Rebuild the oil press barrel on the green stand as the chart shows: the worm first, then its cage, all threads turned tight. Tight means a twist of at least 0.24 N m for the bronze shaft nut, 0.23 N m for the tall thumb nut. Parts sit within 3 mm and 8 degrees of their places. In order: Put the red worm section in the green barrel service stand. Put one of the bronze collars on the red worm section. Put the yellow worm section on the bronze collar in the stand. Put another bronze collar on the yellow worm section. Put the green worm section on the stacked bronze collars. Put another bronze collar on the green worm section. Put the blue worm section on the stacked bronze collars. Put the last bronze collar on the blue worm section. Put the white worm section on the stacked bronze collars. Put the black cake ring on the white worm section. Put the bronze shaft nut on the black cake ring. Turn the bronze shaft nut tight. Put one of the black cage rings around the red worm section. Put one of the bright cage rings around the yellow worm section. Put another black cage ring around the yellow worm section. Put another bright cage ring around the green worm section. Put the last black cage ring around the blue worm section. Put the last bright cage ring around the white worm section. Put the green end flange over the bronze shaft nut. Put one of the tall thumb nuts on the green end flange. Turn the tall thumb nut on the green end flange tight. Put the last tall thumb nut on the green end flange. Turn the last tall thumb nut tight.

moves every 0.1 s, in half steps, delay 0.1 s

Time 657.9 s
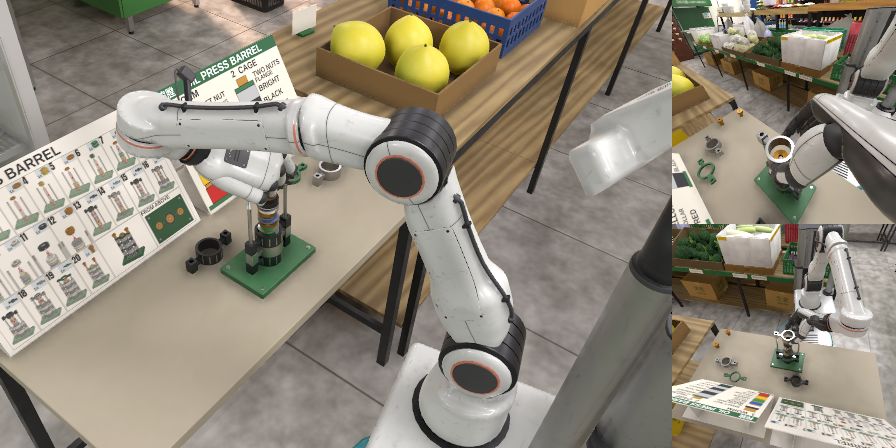C542 R477681480514580558597499477032t520528676i521600678m509564589r485561580l469559572e528614407

R504510498
R504514498
R502514499
R502512499
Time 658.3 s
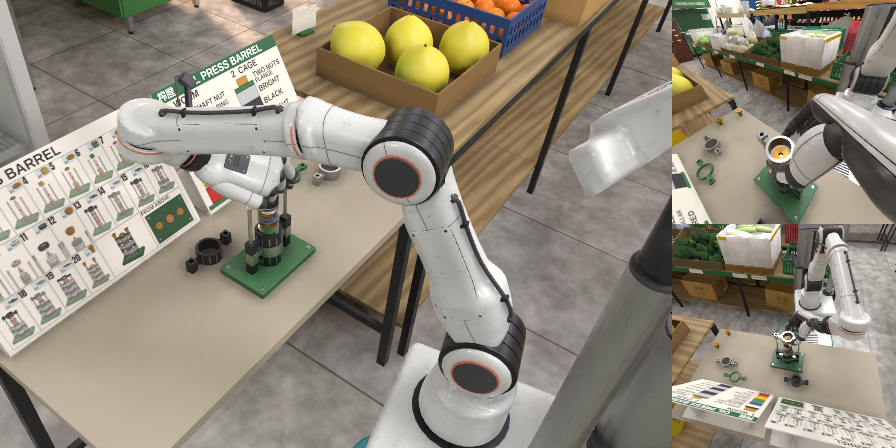C542 R477684480514580558597499477032t520528676i521600678m509564589r485561580l469559572e528615407

hold
R504500498
hold
hold
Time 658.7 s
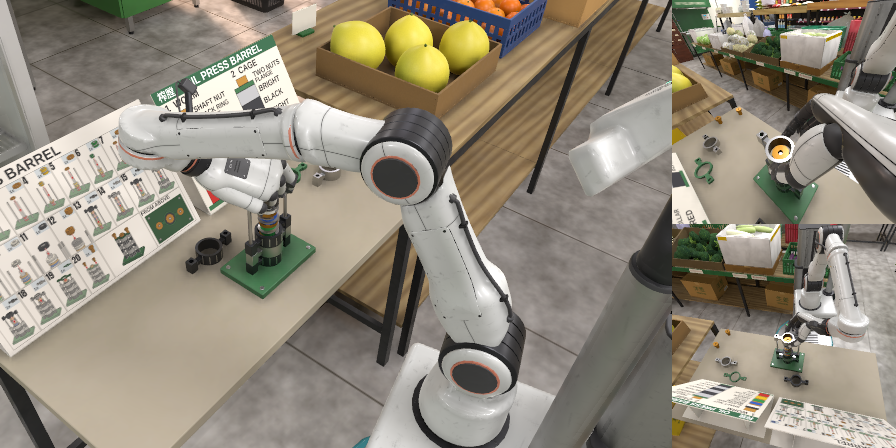C542 R477686480514580558597499477032t520528676i521600678m509564589r485561580l469559572e528615407

R502504499501500502500
R502512499t505529494
R502514499
R502512499
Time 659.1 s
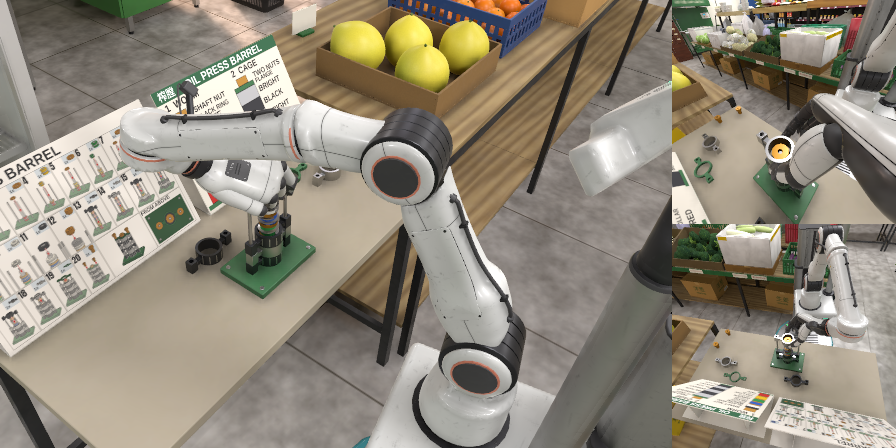C542 R477688480514580558597500477032t521528676i521600678m509564589r485561580l469559572e528615408

R504510498
R504510498
R502506499
hold
